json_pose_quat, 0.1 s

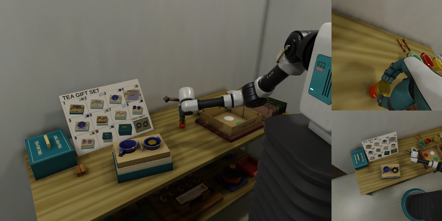R 334 -634 58, 0 -3 -100, -11 -99 3, 30, tips 15 23 124, 24 68 125, 7 68 125, -10 40 58, -21 40 53. Base. Camera 502 514 673, -6 -90 -43, -100 8 -3
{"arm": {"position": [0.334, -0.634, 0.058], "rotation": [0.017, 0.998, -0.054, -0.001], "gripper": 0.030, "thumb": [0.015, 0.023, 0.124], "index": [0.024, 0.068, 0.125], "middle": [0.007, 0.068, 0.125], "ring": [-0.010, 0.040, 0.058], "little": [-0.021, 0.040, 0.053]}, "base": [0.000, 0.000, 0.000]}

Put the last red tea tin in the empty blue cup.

{"arm": {"position": [0.334, -0.634, 0.080], "rotation": [0.016, 0.999, -0.041, -0.001], "gripper": 0.015, "thumb": [0.016, 0.032, 0.122], "index": [0.023, 0.063, 0.124], "middle": [0.006, 0.063, 0.124], "ring": [-0.010, 0.041, 0.057], "little": [-0.021, 0.041, 0.052]}}
